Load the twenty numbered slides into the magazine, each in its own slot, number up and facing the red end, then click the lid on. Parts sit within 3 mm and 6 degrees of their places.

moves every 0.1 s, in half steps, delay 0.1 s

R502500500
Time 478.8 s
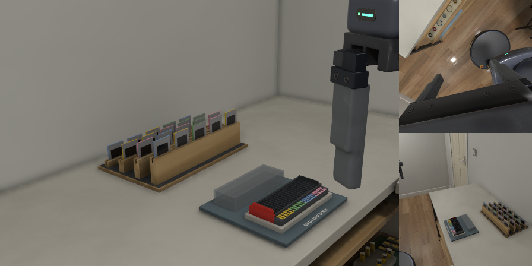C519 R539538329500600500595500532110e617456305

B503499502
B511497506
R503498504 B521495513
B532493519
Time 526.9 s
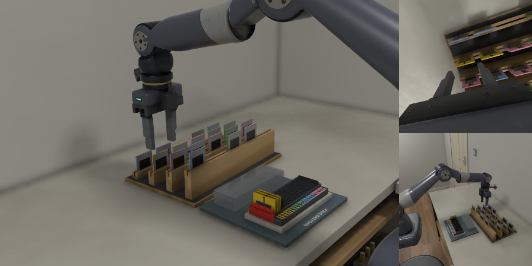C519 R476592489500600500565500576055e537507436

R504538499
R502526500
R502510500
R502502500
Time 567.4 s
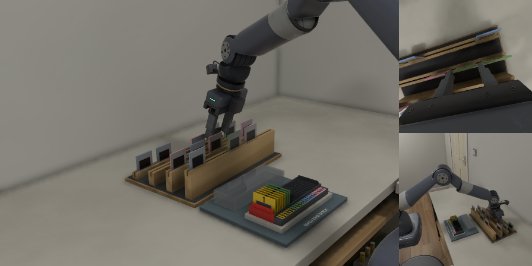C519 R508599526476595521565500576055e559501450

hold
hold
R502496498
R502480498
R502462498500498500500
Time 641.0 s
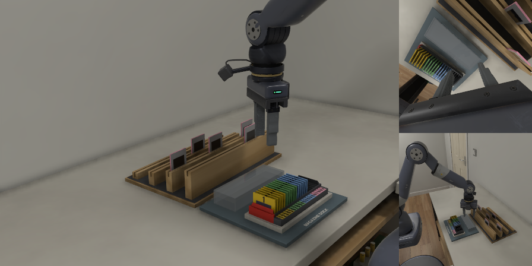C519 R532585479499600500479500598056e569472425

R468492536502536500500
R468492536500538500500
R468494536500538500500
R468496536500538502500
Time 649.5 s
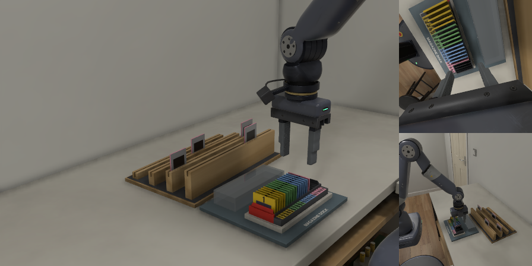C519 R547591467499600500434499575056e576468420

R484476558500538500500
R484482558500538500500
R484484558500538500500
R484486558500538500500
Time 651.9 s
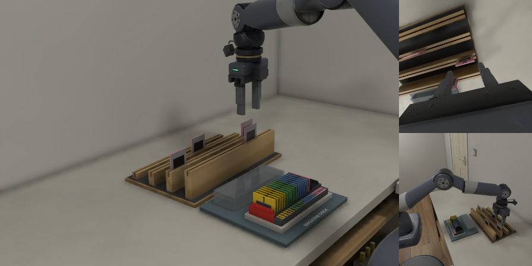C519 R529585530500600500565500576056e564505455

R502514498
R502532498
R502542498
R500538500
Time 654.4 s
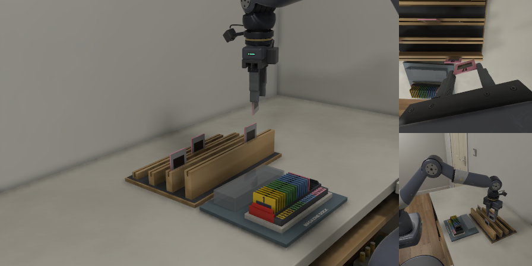C519 R534573515499600501536499593049e569488444

R522492441498462498500
R520498442500462500500
R520502440500460500500
R520504440500462500500
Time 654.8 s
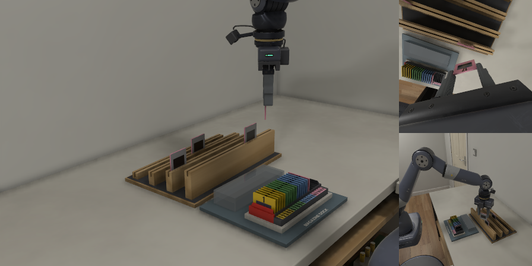C519 R538572503500600501508499600049e572478435

R520506442500462500500
R520508442498462500500
R520512442498462500500
R520516442500462500500
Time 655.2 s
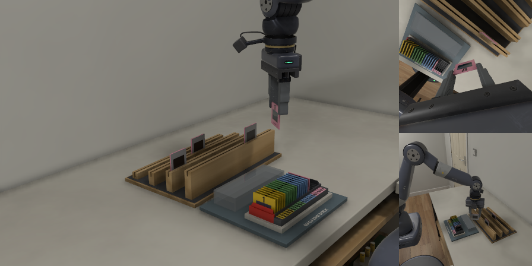C519 R542574490500600500479500598049e575471427

R520518442500462500500
R520518444500462500500
R520522444500462500500
R520526442500462500500
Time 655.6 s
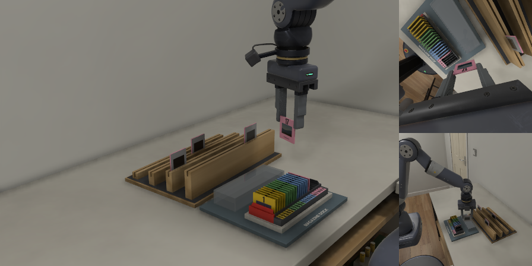C519 R546578478500600501451499587049e578467421

R519528446498466500500
R518530452498470500500
R514530463500476500500
R508528476500484500500
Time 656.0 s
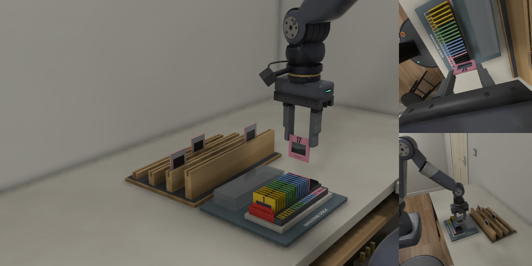C519 R550585467500600500431500573049e579465417

R504520487500492500500
hold
hold
R502498500
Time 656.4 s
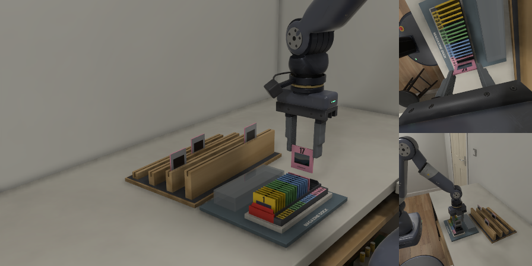C519 R550589465500600500428500569049e579465417

hold
R502508500
R500524498
R498536498500500498500
R498540500
R500536500
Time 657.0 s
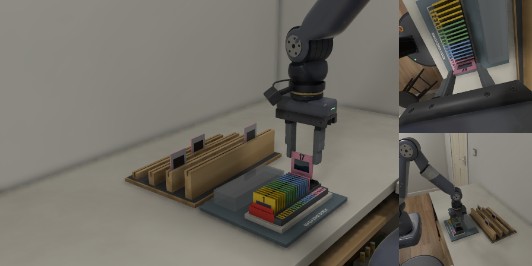C519 R550593464500600500428500569049e576467420

R502532500
R502530500
R502528500
R502520500
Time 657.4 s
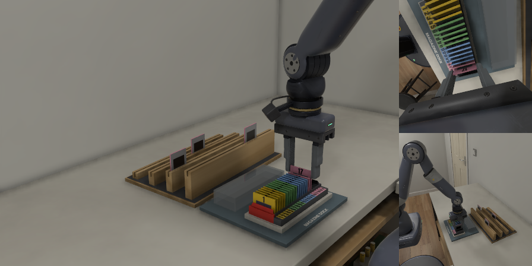C519 R550601464501600500428500569049e573471425

hold
hold
R500502500
hold
R500502500500500500510
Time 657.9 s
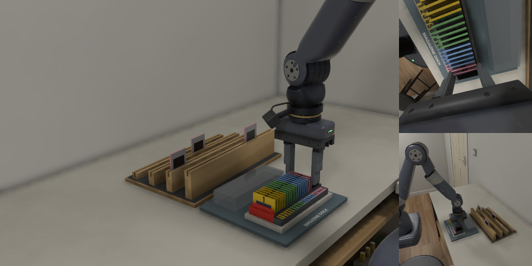C519 R550603464501600500428500569049e572472427

R500502500500500500507
hold
R502498498
R502488498
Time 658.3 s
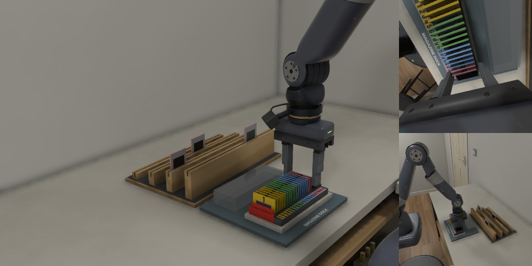C519 R550604465501600500428500569056e572473427

R502470500
R495452505500504500500
R486440515500512500500
R474442525500522500500
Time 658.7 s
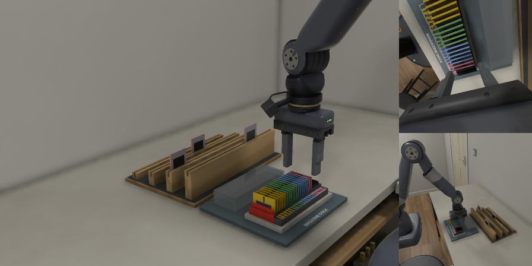C519 R549596465501600500429500571056e574470424

R464452535500532500500
R456466540500538500500
R455476543500538500500
R453480543500538500500
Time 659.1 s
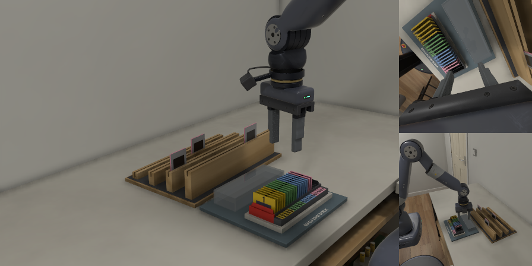C519 R541587473501600500448500586056e574469422

R455484543500538502500
R455486543500538502500
R457490542500538500500
R455492543502536500500
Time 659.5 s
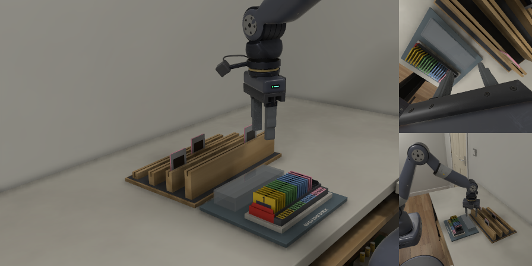C519 R531584483500600500475500597056e569473426

R454494541502536500500
R455494543500538502500
R455496543500538502500
R457498542500538500500
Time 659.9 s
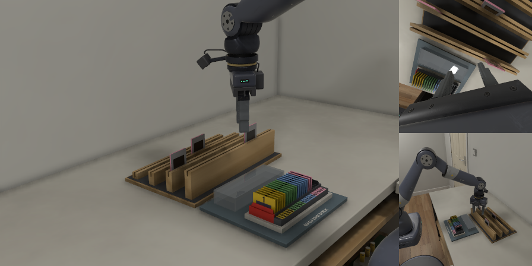C519 R520583492500600500503500600056e563480432

R455500543502538500500
R455502543502538502500
R454504541500538502500
R457506542500538500500
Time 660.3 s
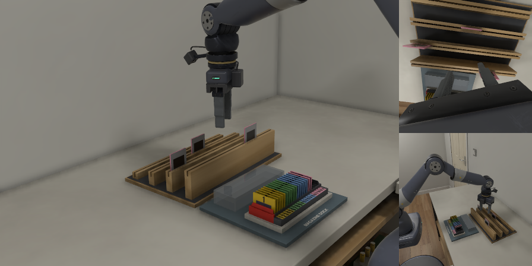C519 R511583500500600500528500596056e557489438

R457508542502538500500
R460512540502536502500
R463516533500530502500
R472518525500522502500
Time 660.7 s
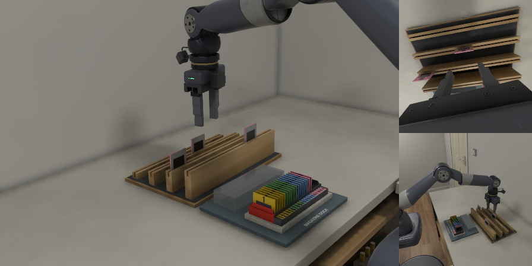C519 R502585509500600500554500584056e551502445

R483520517502516500500
R492514510502508500500
R498506502
hold
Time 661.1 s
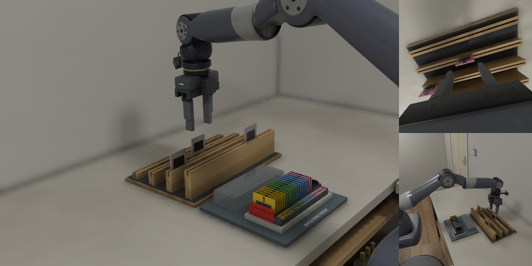C519 R497589514501600500564499576056e548511448

R502498500
hold
hold
R502516498498502502500
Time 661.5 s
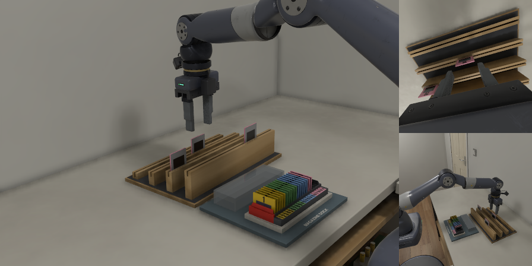C519 R497589514500600501564499577056e548511448

R502532498
R502542500
R502538500
R502528500
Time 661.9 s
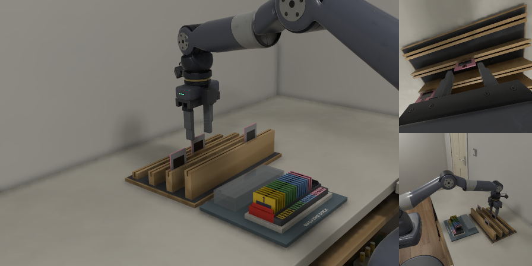C519 R497596514500600500565500576056e547514449

R502510498
R502502498
hold
hold
R502498500500500500488
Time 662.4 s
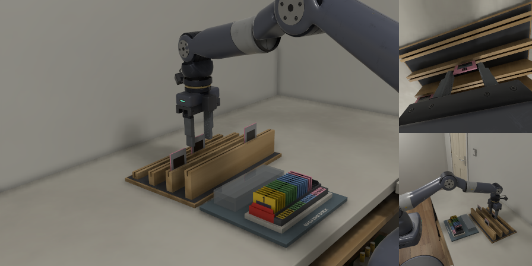C519 R497599514500600500565500576056e547515450

hold
hold
hold
R502496500
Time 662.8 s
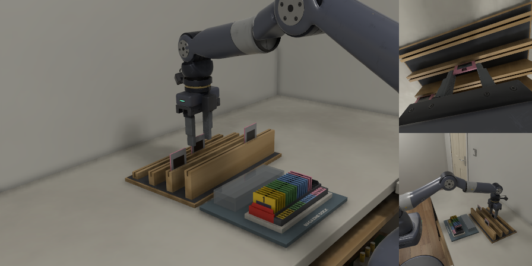C519 R497599514500600500565500576049e547515450

R502494500
R502482500
R502464498
R510450490500492500500
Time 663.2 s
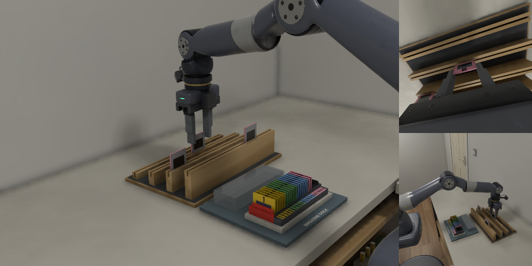C519 R497597514500600500565500576049e547515450

R525446479500482500500
R537450469500474500500
R544462462500466500500
R548474459500462500500
